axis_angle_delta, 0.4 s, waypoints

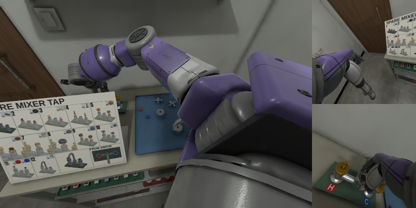R 641 -329 96, 1 0 -100, 48 -88 0, 35, tips 15 20 124, 24 70 125, 6 71 125, -10 43 56. L 401 291 319, 0 0 -100, -100 0 0, 96, tips 15 12 123, 21 -106 124, 4 -106 125, -13 -107 122. Base. Head -60 43. Camera 123 -72 483, 37 -64 -68, -86 -51 0

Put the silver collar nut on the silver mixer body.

right position: 0.0 0.0 -0.1; rotation: -0.01 0.02 -1.00 32.5; gripper: 3.7; thumb: 0.1 0.0 0.0; index: 0.0 0.2 0.0; middle: 0.0 0.2 0.0; ring: 0.0 0.0 0.0
left position: 0.1 0.0 0.0; rotation: -0.89 0.10 -0.45 0.1
base: 0.0 0.0 0.0
head: 0.1 0.0
